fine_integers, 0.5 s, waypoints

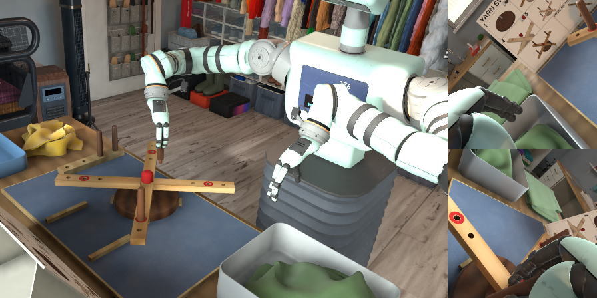R 412 -303 161, 0 -2 -100, 61 79 -2, 9, tips 13 28 104, 19 50 105, 4 50 105. L 394 76 205, 0 0 -100, -100 1 0, 81, tips 13 10 103, 18 -89 104, 3 -90 105. Base. Camera 1075 446 678, -69 -56 -46, -66 74 9
41168,-30343,16122,10139,29708,-310,943,1332,2801,10434,1917,4987,10452,401,5022,10542,39398,7623,20464,22093,-22281,37,8060,1275,1031,10332,1779,-8902,10426,346,-8951,10525,0,0,0

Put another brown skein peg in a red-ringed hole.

37215,-18956,15885,8322,30276,-92,0,1303,3509,10244,1878,4736,10367,378,4558,10395,39406,7631,20448,22089,-22280,43,8060,1276,1030,10332,1779,-8901,10427,345,-8950,10525,3,-3,0
